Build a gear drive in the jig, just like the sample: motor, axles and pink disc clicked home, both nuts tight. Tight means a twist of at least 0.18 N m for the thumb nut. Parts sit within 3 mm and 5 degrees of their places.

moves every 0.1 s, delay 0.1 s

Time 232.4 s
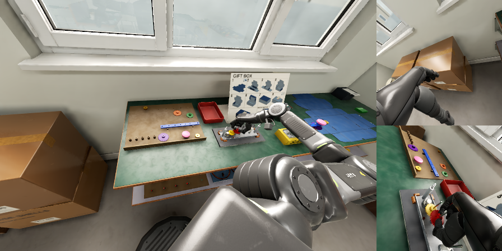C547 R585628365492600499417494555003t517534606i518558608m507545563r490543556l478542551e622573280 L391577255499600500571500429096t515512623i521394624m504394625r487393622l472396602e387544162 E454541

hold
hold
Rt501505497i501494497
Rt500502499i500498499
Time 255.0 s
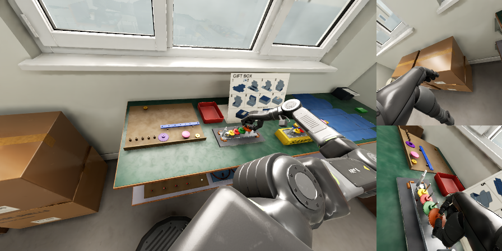C547 R600625369492600500416493554002t518534606i518558608m507545563r490542556l478541551e622569282 L391578255499600500571500429096t515512623i521394624m504394625r487393622l472396602e387545162 E454541

hold
hold
hold
Rt500505498r500501500
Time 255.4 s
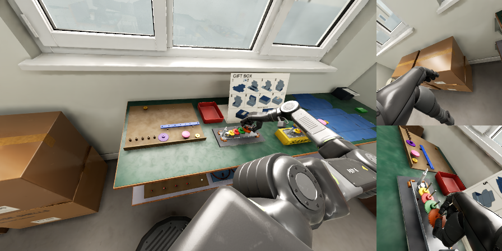C546 R600626369492600500416493555002t518534606i518558608m507545563r490542556l478541551e622569282 L391578255499600500571500429096t515512623i521394624m504394625r487393622l472396602e387545162 E454541

Rt500502499i501497499
Rt500499500i500501500r500499500
Rr500499500
Rt500498501i499502500
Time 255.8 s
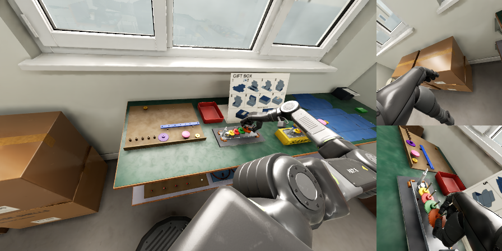C546 R600626369492600500416493555003t518534606i519559608m507545563r490542556l478541551e622569282 L391578255499600500571500429096t515512623i521394624m504394625r487393622l472396602e387545162 E454541

Rt500497500i500502500
Rt500495501i499505499m500500501
Rt500495500m500499505r500499502l501498502
Rt500498500i500504500m500499506r500499506l500498505
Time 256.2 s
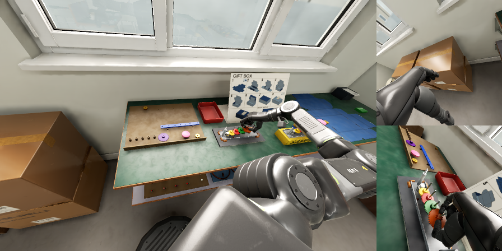C546 R600626369492600500416493555007t518531606i518561608m507545563r490541556l478541551e622569282 L391578255499600500571500429096t515512623i521394624m504394625r487393622l472396602e387545162 E454541

Rm500500506
R499498500m499500506
R499488500m499500505r500500502l500501503
R498474500r500500502
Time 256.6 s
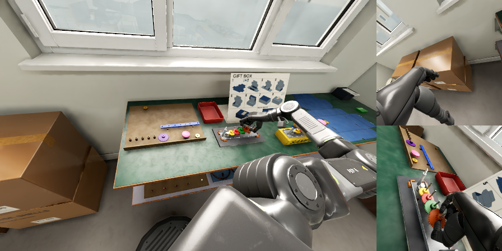C546 R600626369492600500416493555012t518528606i518566608m507544569r490540562l478539555e622569282 L391578255499600500571500429096t515512623i521394624m504394625r487393622l472396602e387545162 E454541

R490463499500499500500m500500502r500500502l501500502
R478458497r500500502
R462469496500498500500r500500502l501500501
R450487494500497500500l500500501
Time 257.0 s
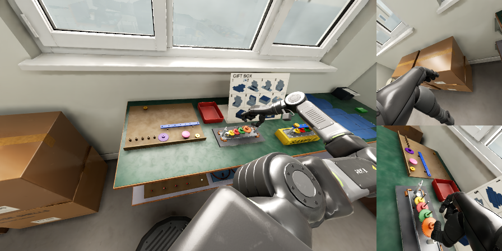C546 R596613368492600501416493554012t518528606i518566608m506543574r490540564l478540558e623564281 L391578255499600500571500429096t515512623i521394624m504394625r487393622l472396602e387545162 E454541

R443500494500497500500e499498506
R441505494499497500500l500499501e498500510
R442508494500497500500
R442508493500497500500
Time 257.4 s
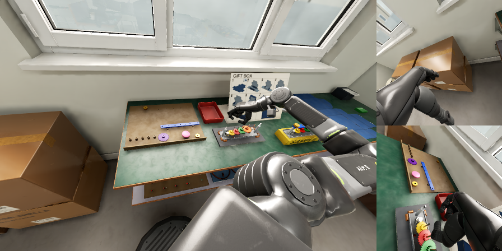C547 R574611366493600500414494550012t518528606i518566608m506543574r490540566l478539559e623562284 L391578255499600500571500429096t515512623i521394624m504394625r487393622l472396602e387545162 E454541

R442508493500497500500
R442508493500497500500
R443507493500497501500
R443507493500497501500e486495534
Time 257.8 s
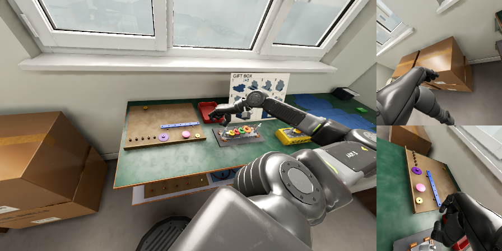C546 R549615363493600499412494546012t518528606i518566608m506543574r490540566l478539560e621559293 L391578255499600500571500429096t515512623i521394624m504394625r487393622l472396602e387545162 E454541

R443507493501497500500e483495537
R441508493501497500500e478495541
R442508493500497500500e473494543
R443509493500497500500
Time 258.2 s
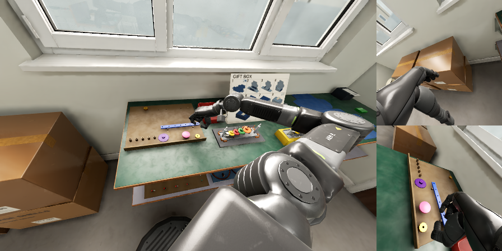C546 R525619361493600499410494542012t518528606i518566608m506543574r490540566l478539560e613557310 L391578255499600500571500429096t515512623i521394624m504394625r487393622l472396602e387545162 E454541

R442507493500497501500
R443508493500497501500
R446512493
R450516494501498500500
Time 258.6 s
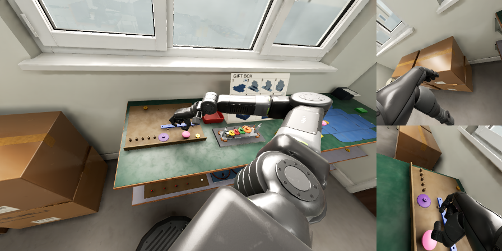C547 R501622358493600498408494538012t518528606i518566608m506543574r490540566l478539560e598554327 L391578255499600500571500429096t515512623i521394624m504394625r487393622l472396602e387545162 E454541

R463520495
R478522497
R491516498500500501500
hold
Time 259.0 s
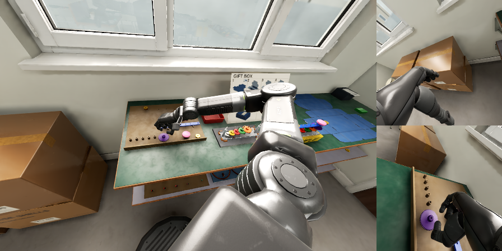C547 R485631356493600498407494536012t518528606i518566608m506543574r490540566l478539560e583555338 L391578255500600500571500429096t515512623i521394624m504394625r487393622l472396602e388545162 E454541

hold
hold
hold
hold
R501499500
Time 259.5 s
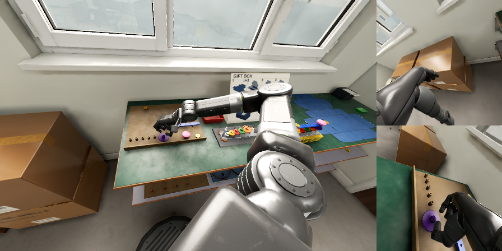C547 R484633356493600498407494536012t518528606i518566608m506543574r490540566l478539560e582556339 L391578255500600500571500429096t515512623i521394624m504394625r487393622l472396602e388545162 E454541

R502499500
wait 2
R501499499
hold
R500501498
R499507496
